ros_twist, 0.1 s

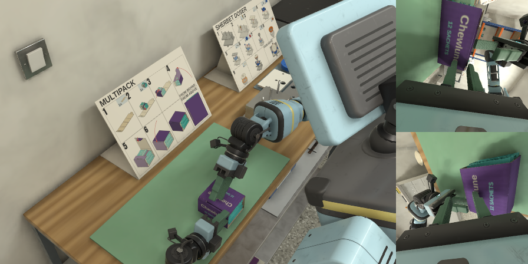R 462 58 104, -1 67 -74, 1 -74 -67, 44. L 416 88 66, 0 -98 -21, 0 -21 98, 22. Base. Camera 72 658 1017, 45 -58 -68, -80 -61 0

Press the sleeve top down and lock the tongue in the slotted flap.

right_twist: {linear: {x: 0.000, y: 0.000, z: 0.000}, angular: {x: 0.00, y: 0.00, z: 0.00}}
right_gripper: {position: 0.045}
left_twist: {linear: {x: 0.000, y: -0.001, z: 0.005}, angular: {x: 0.00, y: 0.00, z: 0.00}}
left_gripper: {position: 0.022}
cmd_vel: {linear: {x: 0.000, y: 0.000}, angular: {z: 0.00}}
